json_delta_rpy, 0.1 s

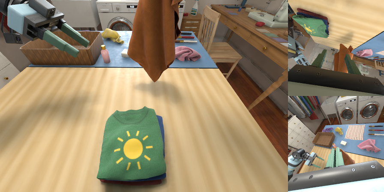R 605 -50 1305, 68 45 -58, 46 -88 -14, 3. L 547 186 1023, -8 -76 -64, 100 -2 -9, 59. Base. Camera 232 1 1172, 67 1 -74, 2 -100 0

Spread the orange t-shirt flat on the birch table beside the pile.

{"right": {"position": {"x": -0.1, "y": 0.1, "z": 0.0}, "rotation": {"roll": 2.4, "pitch": 1.6, "yaw": -2.6}, "grip": 0.00}}
